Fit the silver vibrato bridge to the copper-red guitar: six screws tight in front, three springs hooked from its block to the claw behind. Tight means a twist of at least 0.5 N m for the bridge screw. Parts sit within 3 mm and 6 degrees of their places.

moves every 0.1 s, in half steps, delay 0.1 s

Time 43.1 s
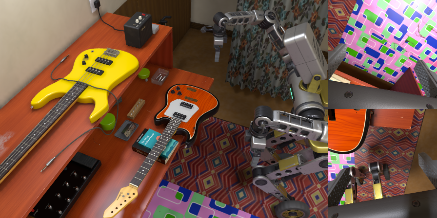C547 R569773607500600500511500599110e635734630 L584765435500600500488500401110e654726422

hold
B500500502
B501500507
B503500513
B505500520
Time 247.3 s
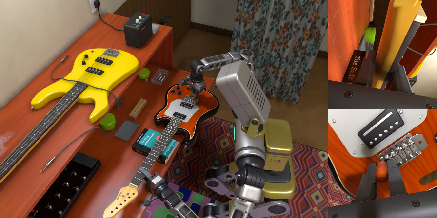C547 R538819568497600496436501577017e606774597 L467821452432501573503400505022e555824361

R500494497502404504500
R499494499503382506500
R500498500503382506500
R500500500503382506500
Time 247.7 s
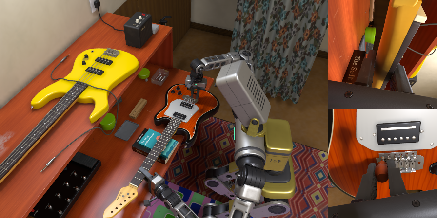C547 R538818568497600495402498518017e605775598 L467821452432501573503400505022e555824361

R500500500503382506500
R499500499503380506500
R499500501503380506500
R500500500502382507500
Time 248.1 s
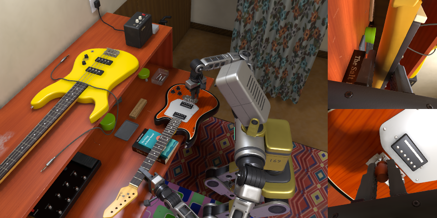C547 R538818568498600495424495435017e605776598 L467821452432501573503400505022e555824361

R500500500502382507500
R500500500503382506500
R500500500503382506500
R497500500503382506500
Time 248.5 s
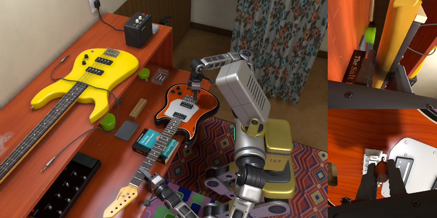C547 R538818568498600495503495400017e605775598 L467821452432501573503400505022e555824361

R497500500503380506500
R499500501502380507500
R500500500502382507500
R500500500503382506500
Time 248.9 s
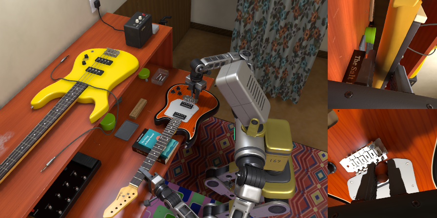C547 R538818569497600495580499440017e605775598 L467821452432501573503400505022e555824361

R499500499503382506500
R499500499503382506500
R499500499503380506500
R500500500503380506500
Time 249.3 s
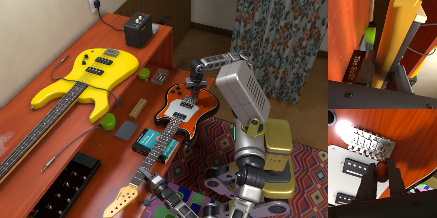C547 R538818568497600495597504525017e605775598 L467821452432501573503400505022e555824361

R500500500503382506500
R500500500503382506500
R499500499503382506500
R499504499503382506500
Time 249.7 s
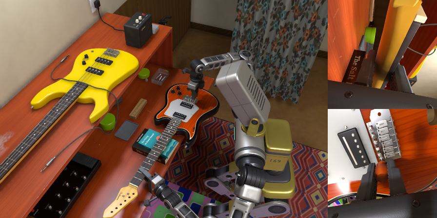C547 R538818568497600495541505591017e605776598 L467821452432501573503400505022e555824361

R499506499503396506500
R500506500500480500500
R500506500498570496500
R500504500497610494500
